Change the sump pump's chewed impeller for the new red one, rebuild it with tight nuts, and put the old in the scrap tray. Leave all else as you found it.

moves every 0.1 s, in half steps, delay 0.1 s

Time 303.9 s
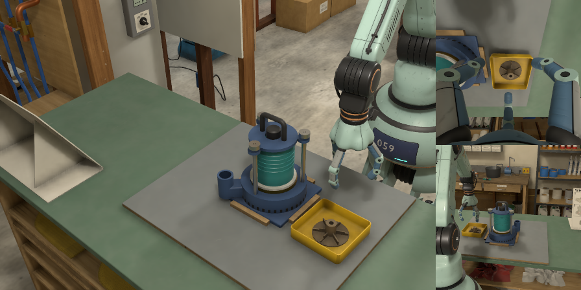C535 R567694488500600500530500405089t500447647i545526647m454526647e607579545

hold
hold
hold
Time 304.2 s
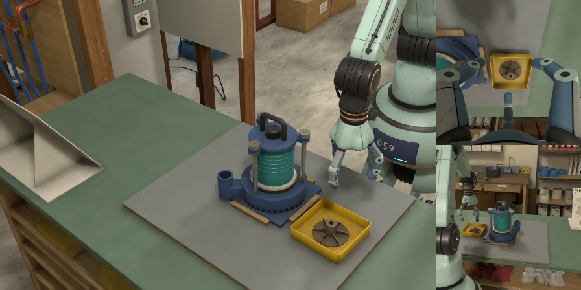C535 R567694488500600500530500405089t500447647i545526647m454526647e607579545

done
